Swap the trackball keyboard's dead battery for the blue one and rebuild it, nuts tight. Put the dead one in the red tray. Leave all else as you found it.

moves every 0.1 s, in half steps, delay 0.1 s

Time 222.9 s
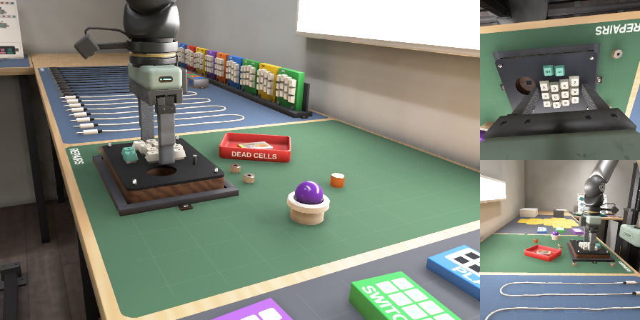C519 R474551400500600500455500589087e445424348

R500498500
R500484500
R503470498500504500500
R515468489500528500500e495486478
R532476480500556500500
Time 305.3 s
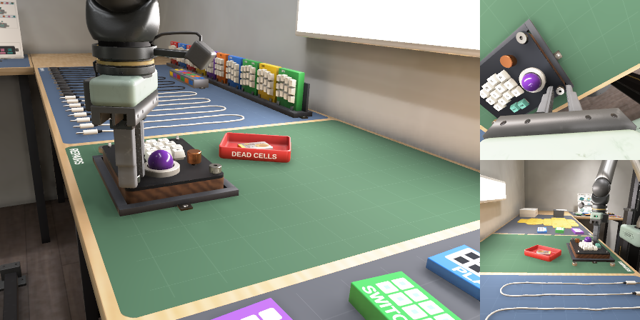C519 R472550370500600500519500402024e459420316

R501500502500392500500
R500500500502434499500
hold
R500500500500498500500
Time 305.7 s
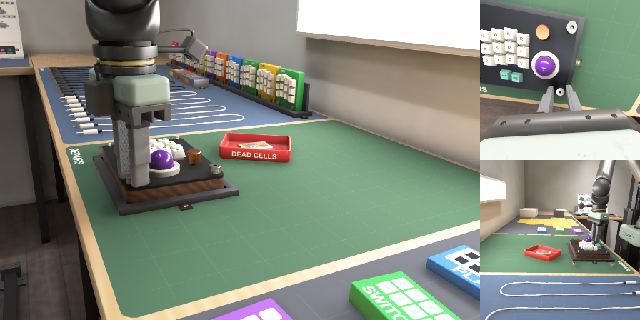C519 R472550370500600500565500424024e463422312

hold
R500500500500508500476
R499500498500550500500e490494510
R499500498500596500500
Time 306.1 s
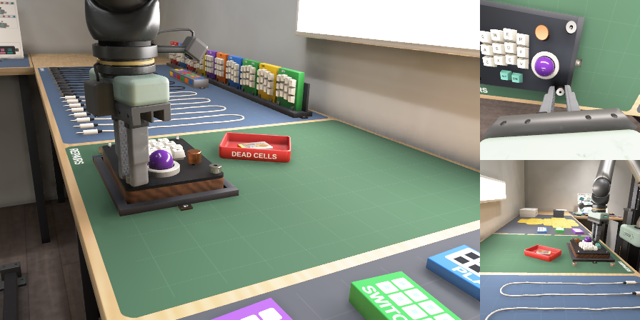C519 R472550370500600500552500414016e462421313

R497500499501614502500
R497500499501616502500
R498500501500616500500
R498502501500616500500
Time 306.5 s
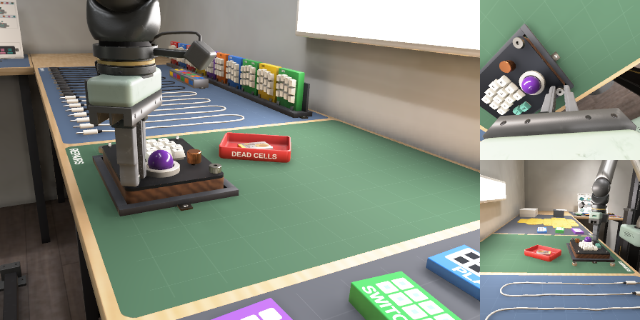C519 R472550370500600500466500406015e455418320

R498502501500616500500
R498502501500616500500
R498502501500616500500e479496521
R498502501500616500500
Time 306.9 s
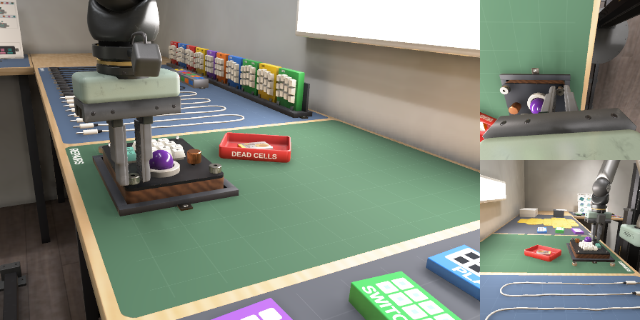C519 R472550370500600500405500467015e449416325

R498502501500618500500
R499502503500616500500
R499502503502616499500
R501502502502616499500
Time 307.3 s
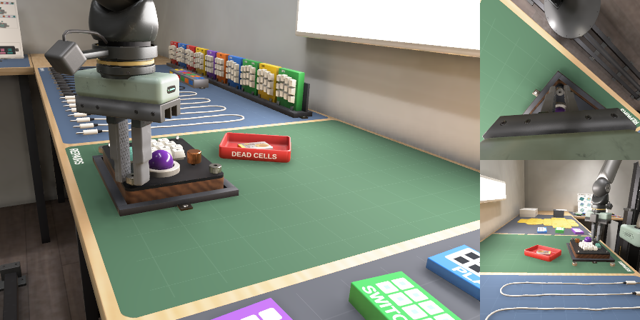C519 R472550370500600500416500554015e443415330

R501502502500616500500
R500502500500616500500
R500502500500616500500e484500516
R500502500500616500500
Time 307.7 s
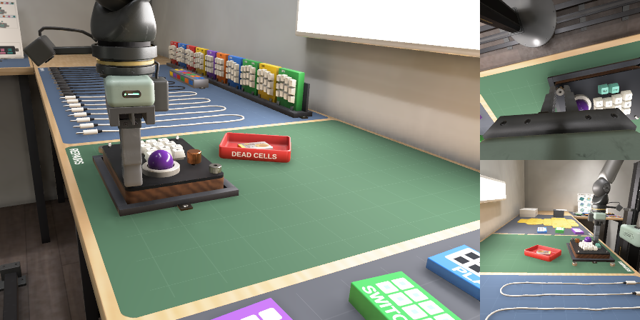C519 R472550370500600500490500599015e438415335

R500502500500616500500
R500502500500616500500
R502502499500616500500
R501502497500616500500
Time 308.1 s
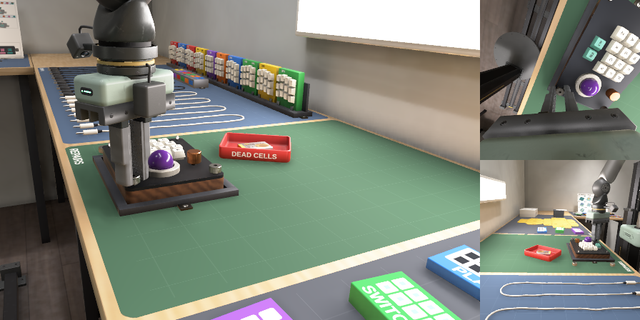C519 R472550370500600500572500570015e434415340

R501502497499616498500
R499502498499616498500e479504521
R499502498499616498500
R498502497500608500500
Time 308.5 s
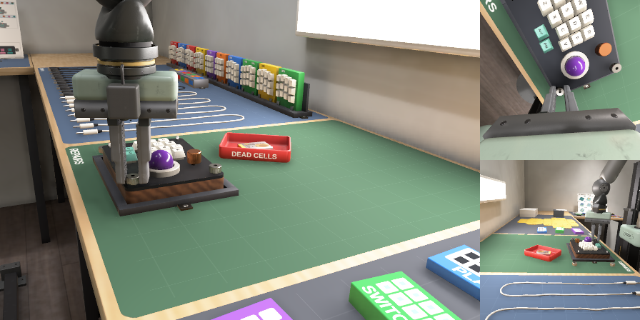C519 R472550370500600500599500487015e429416344

R498502497500566500500
R498502497498522501500
hold
hold
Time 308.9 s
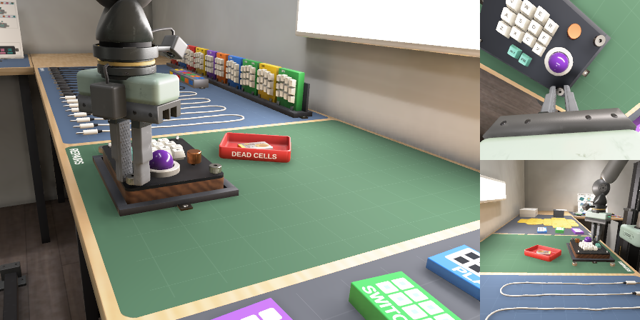C519 R472550370500600501591500458015e427417346

R498502497498450501510
R498502497498398501509
R499500498500382500500
R500500500500384500500
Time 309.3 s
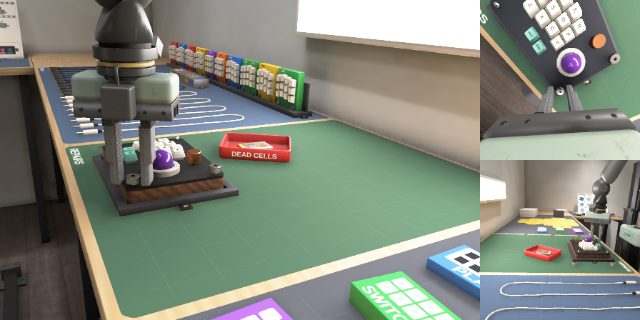C519 R472550370500600500598500518024e430416343

R500500500500384500500e528496475
R501500502500384500500
R500500500500384500500
R498500501500384500500
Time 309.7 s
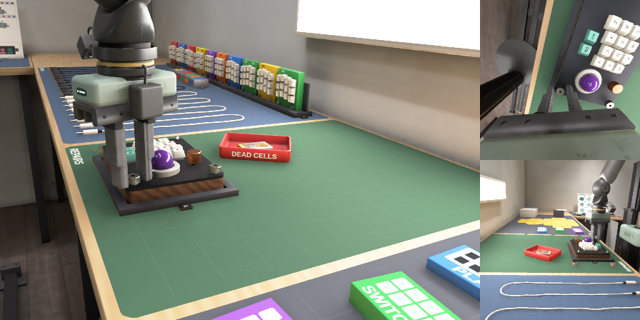C519 R472550370500600500547500588024e435415338

R500500500500384500500
R500500500500384500500
R500500500500384500500
R500500500500384500500e528502475
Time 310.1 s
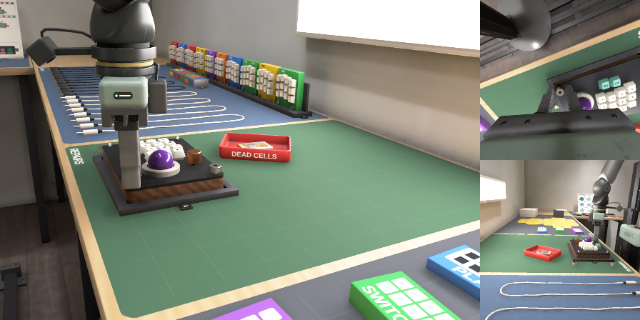C519 R472550370500600500460500592024e440415334

R500500500498386501500
R502500499498386501500
R501500502500384500500
R500500500500384500500
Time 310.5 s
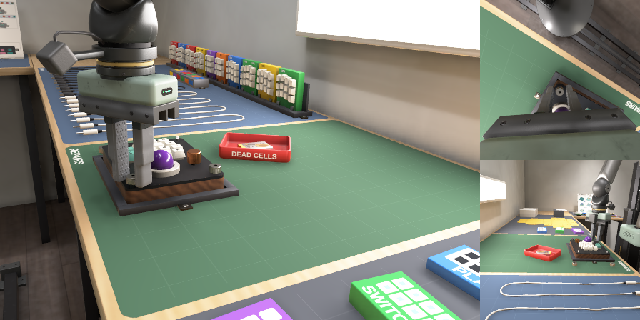C519 R472550370500600500403500526024e445416329

R500500500500384500500
R500500500500384500500
R500500500500384500500e530508472
R500500500500384500500
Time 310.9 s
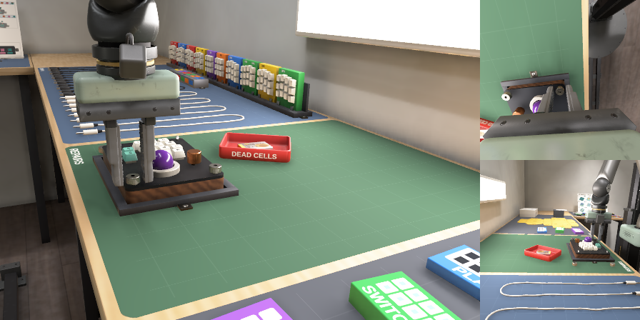C519 R472550370500600500420500440024e451417324

R500500500500386500500
R500500500500386500500
R500500500500384500500
R500500500500384500500e535516469
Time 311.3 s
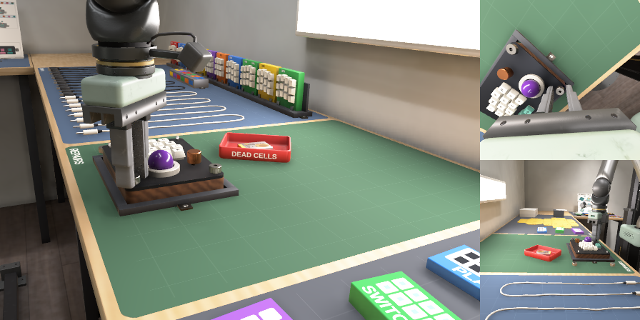C519 R472550370500600500496500400024e457419318

R501500502500384500500
R502500499500392500500
R500500500500434500500
hold
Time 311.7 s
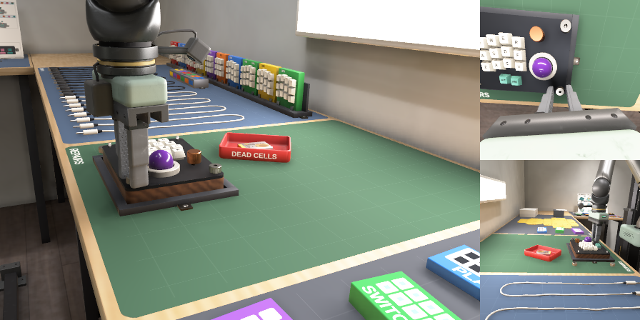C519 R472550370500600500564500423024e464422312

R500500500500498500500
R500500500
R500500500500508500476
R500502500500550500500
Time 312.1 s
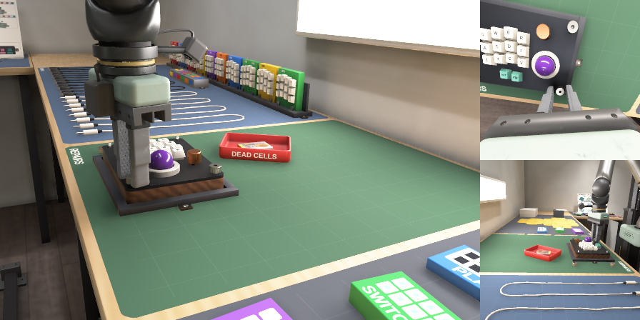C519 R472550370500600500563500423019e464422312

R500502500500594500500
R498502501500614500500
R498502501500618500500e469486526
R498502501500618500500
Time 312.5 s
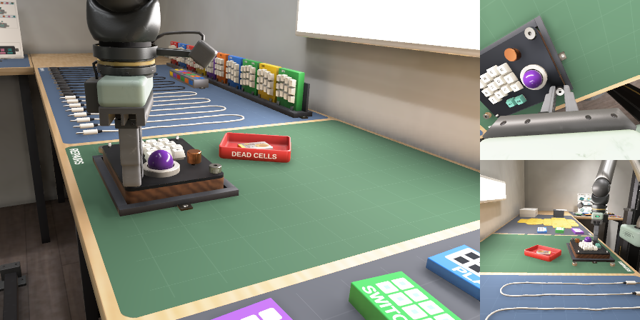C519 R472550370500600500488500401015e457419318

R498502501500616500500
R498502501500616500500
R498502501500616500500
R498502501500616500500
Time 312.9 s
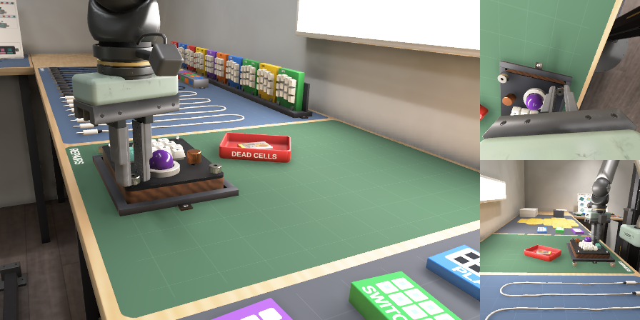C519 R472550370500600500415500447015e450417324

R498502501500618500500
R498502501500618500500e479496521
R498502501500616500500
R498502501500616500500
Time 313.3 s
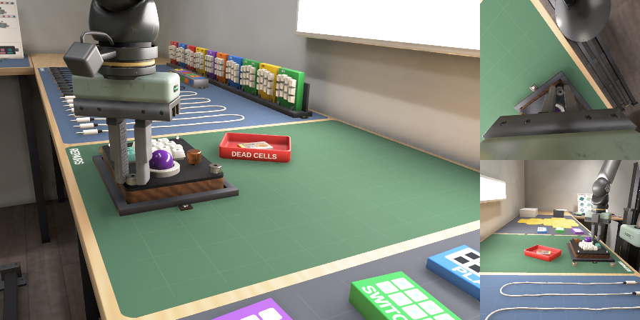C519 R472550370500600500406500534015e445416329

R500502500500616500500
R500502500500616500500
R500502500500616500500
R500502500500616500500
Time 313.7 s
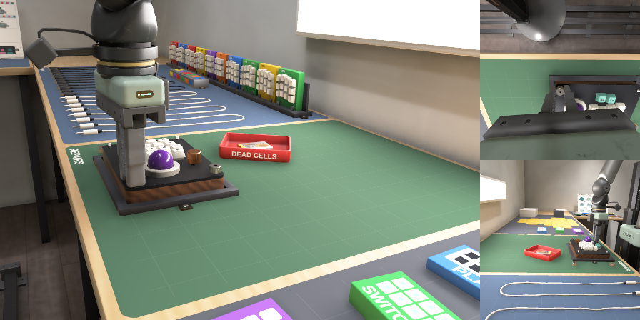C519 R472550370500600500468500595015e439415334

R500502500500616500500e483500519
R500502500500616500500
R500502500500616500500
R499502498499616498500
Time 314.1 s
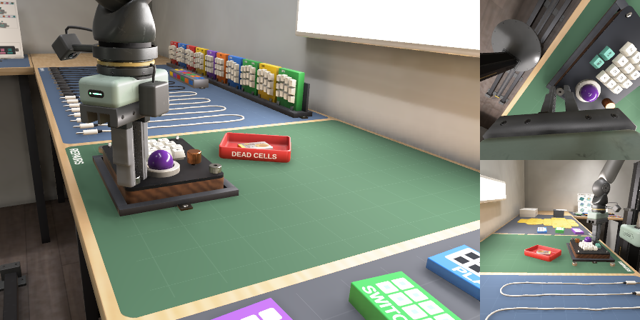C519 R472550370500600500554500584015e435415338

R499502498499616498500
R499502498500616500500e481504520
R499502498500616500500
R499502498500616500500
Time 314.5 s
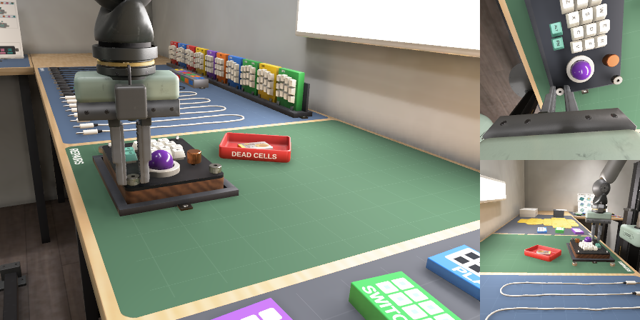C519 R472550370500600500600500510015e430416343

R499502498500608500500
R499502498500566500500
R499502498500522500500
hold
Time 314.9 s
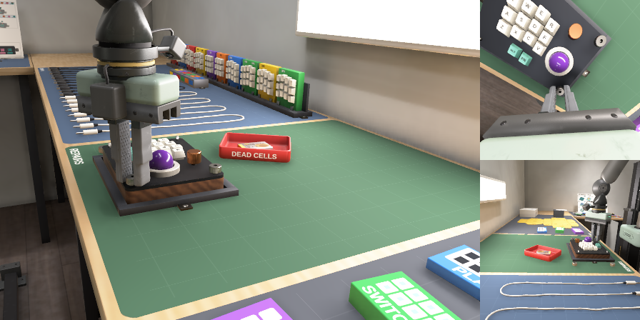C519 R472550370500600500591500459015e426417347

hold
R499502498498448501510
R499502498498398501509e526494476
R499502498500384500500
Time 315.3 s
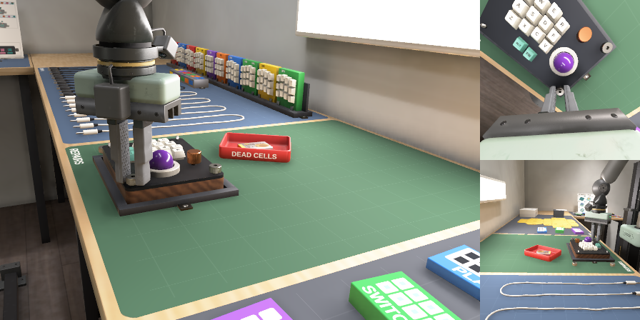C519 R472550370500600500600500495015e429416344

R499502498500382500500
R499502498500380500500
R499502498500380500500
R500500500500382500500
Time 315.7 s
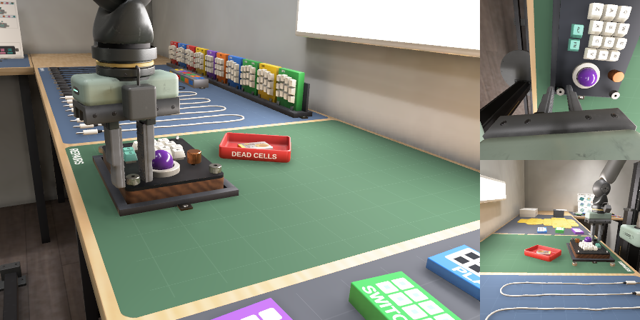C519 R472551370500600500566500575024e434415339

R500500500500384500500
R501500502500384500500e528498475
R501500502500384500500
R502498499500384500500
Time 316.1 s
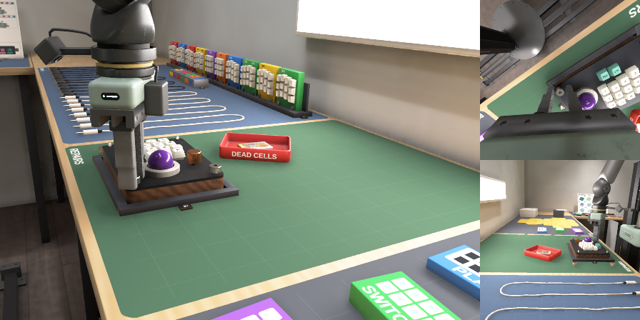C519 R472551370500600500482500598024e439415334

R500500500498384501500
R500500500498384501500
R500500500500384500500
R500500500500384500500
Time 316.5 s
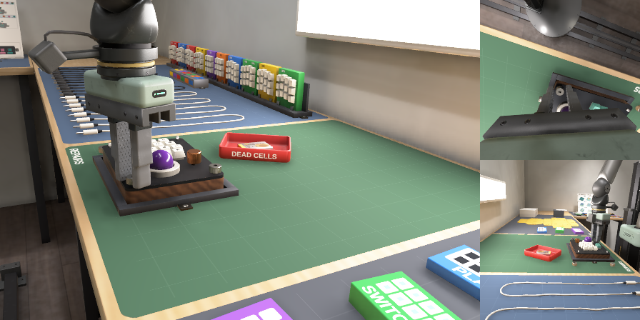C519 R472551370500600500412500547024e444415330

R500500500500384500500e528504475
R500500500500384500500
R500500500500386500500
R498500501500384500500
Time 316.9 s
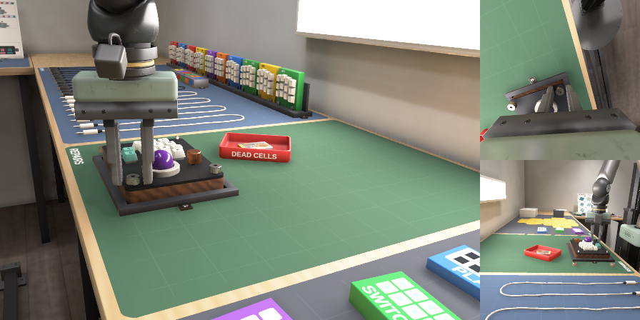C519 R472551370500600500408500460024e449416325

R500500500500384500500
R502500499500384500500e533512473
R500500500500384500500
R500500500500386500500
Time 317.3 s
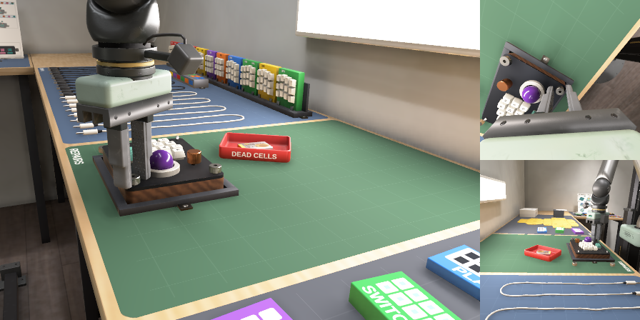C519 R472550370500600500474500403024e456418319

R500500500500384500500
R501500502500384500500e537520468
R500500500500394500500
R500500500500434500500
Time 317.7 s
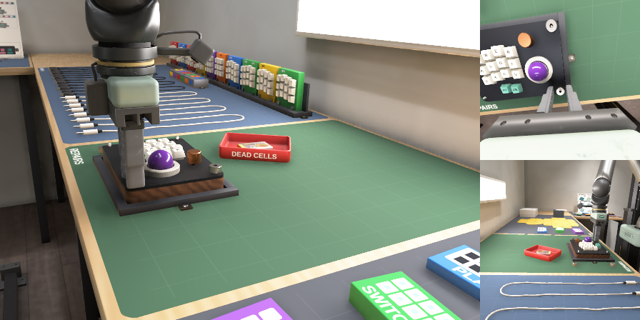C519 R472550370500600500558500418024e463422313

hold
hold
hold
R500502500500550500476
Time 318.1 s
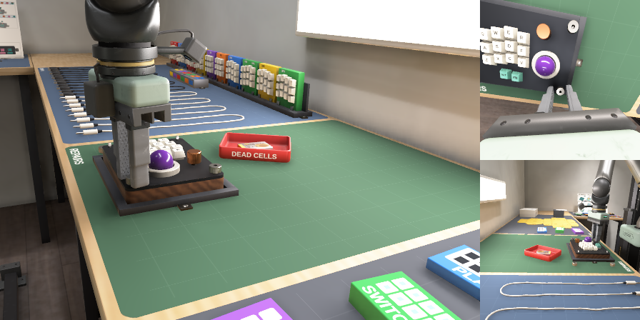C519 R472550370500600500565500424024e464423312

R500502500500600500500
R500500500500614500500
R500500500500616500500
R500500500500618500500e471488525
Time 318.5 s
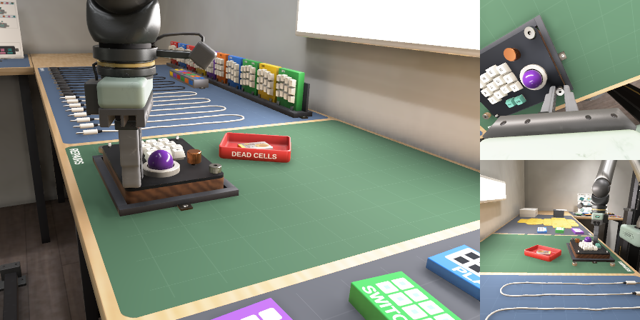C519 R472551370500600500488500401015e457419319

R500500500500616500500
R500500500500616500500
R498500501500616500500
R498500501500616500500
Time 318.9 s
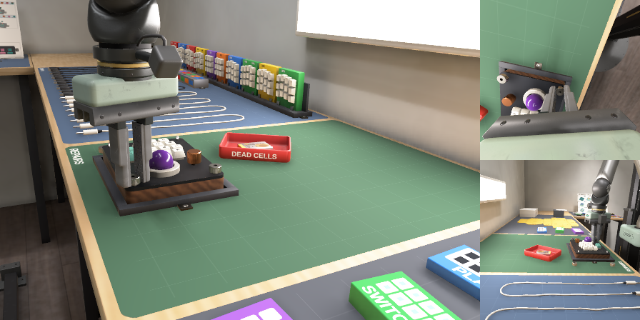C519 R472551370500600500415500448015e450417324

R500500500500614500500
R500500500500616500500
R500500500500616500500e480496518
R500500500500616500500
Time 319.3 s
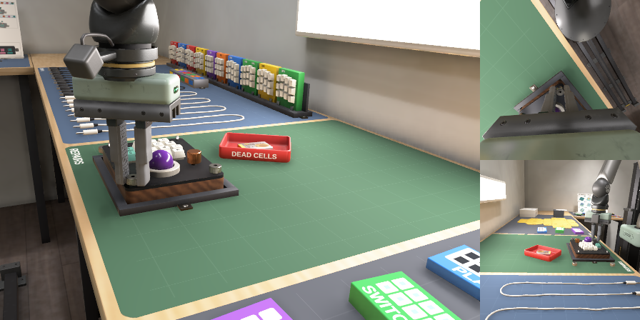C519 R472551370500600500406500534015e445416329

R500500500500616500500
R500500500500616500500
R500500500500616500500
R500500500500614500500
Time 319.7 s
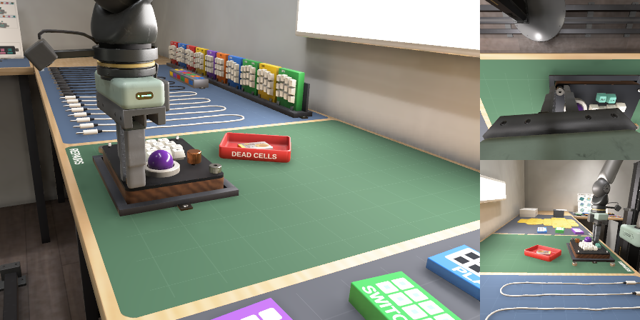C519 R472551370500600500469500595015e440415334

R500500500500614500500
R500500500500616500500e482500517
R499500498500618500500
R499500498500618500500
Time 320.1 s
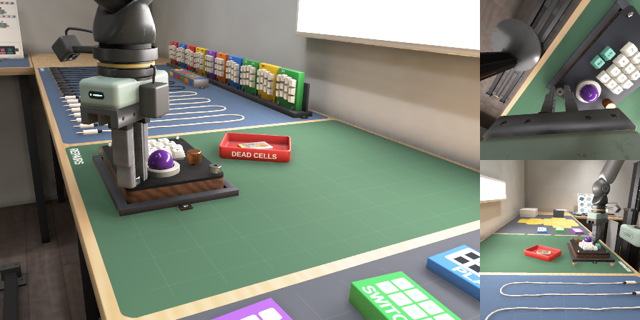C519 R472551370500600500554500584016e435415338

R499500498500618500500
R499500498500616500500
R499502498498618501500e480504522
R499502498498618501500
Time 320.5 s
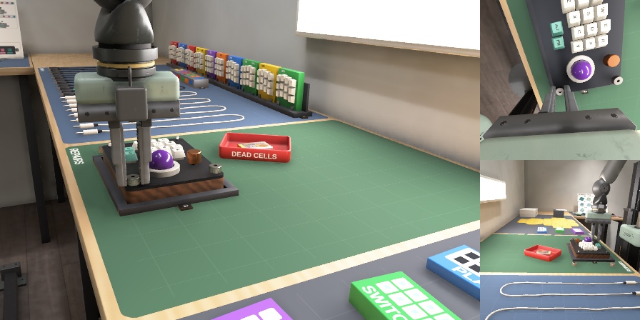C519 R472551370500600500599500510016e430416343

R499502498500608500500
R498502501499568498500
R500502500500524500500
R500502500500504500500
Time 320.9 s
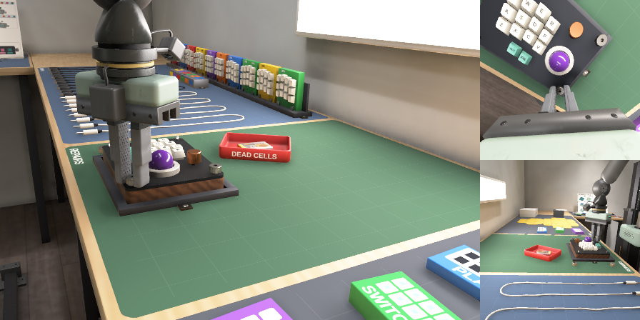C519 R472551370500600500591500459015e427417347

hold
hold
R500502500500500500510
hold
hold
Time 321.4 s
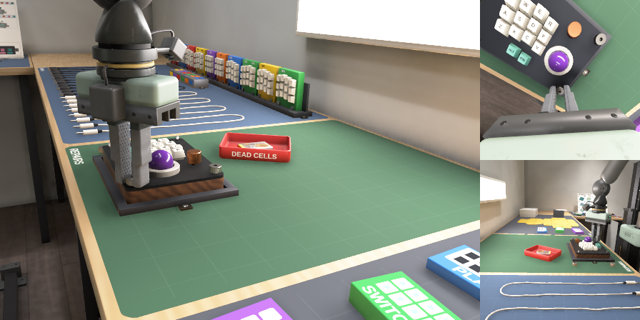C519 R472551370500600500591500459025e427417347

R500500500
R500496500500492500500
R500484500500452500500
R497472504500410500500
